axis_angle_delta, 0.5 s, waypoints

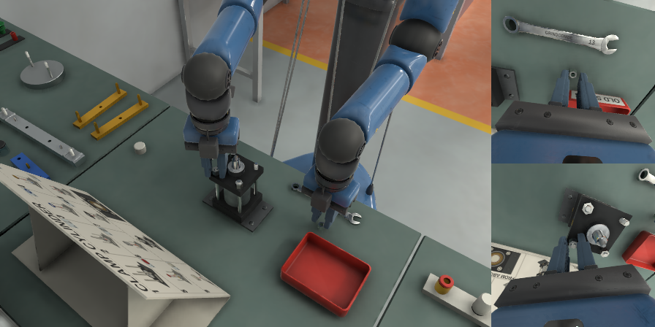R 575 10 980, 0 0 -100, -50 87 0, 18. L 489 219 888, 0 0 -100, 0 100 0, 18. Base. Camera 977 389 1599, -54 -41 -74, -59 80 -1

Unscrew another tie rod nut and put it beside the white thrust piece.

right position: -1.2 -1.4 0.0; rotation: 0.00 0.20 -0.98 0.1
left position: 0.1 0.0 0.0
base: 0.0 0.0 0.0
